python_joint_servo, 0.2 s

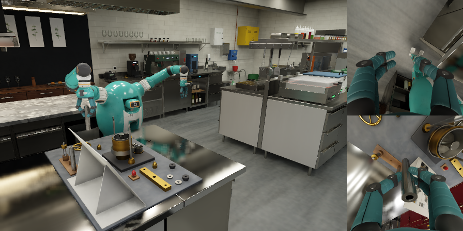R joints 119 88 -95 55 100 -107 -44, 440 -591 297, 6 -8 -99, 84 55 0, 11, tips 0 -13 145, 12 15 146, -12 16 146. L joints 128 99 -104 109 -65 96 -42, 364 385 218, -1 0 -100, 27 -96 0, 40, tips 0 29 145, 12 -28 146, -12 -28 146. Torso joints 486. Base. Camera 1544 -1213 658, -60 74 -30, 78 63 0
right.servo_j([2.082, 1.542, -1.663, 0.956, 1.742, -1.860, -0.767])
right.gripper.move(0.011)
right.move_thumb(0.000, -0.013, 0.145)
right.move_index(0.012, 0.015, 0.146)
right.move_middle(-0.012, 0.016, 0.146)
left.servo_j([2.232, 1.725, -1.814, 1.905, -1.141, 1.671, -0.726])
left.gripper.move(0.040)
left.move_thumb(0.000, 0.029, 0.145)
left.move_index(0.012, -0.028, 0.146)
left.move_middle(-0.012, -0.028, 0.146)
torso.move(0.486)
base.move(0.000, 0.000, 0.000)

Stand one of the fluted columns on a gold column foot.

right.servo_j([2.163, 1.460, -1.681, 0.923, 1.767, -1.920, -0.772])
right.gripper.move(0.000)
right.move_thumb(0.000, 0.007, 0.135)
right.move_index(0.012, -0.001, 0.140)
right.move_middle(-0.012, 0.001, 0.140)
left.servo_j([2.233, 1.726, -1.813, 1.906, -1.141, 1.671, -0.725])
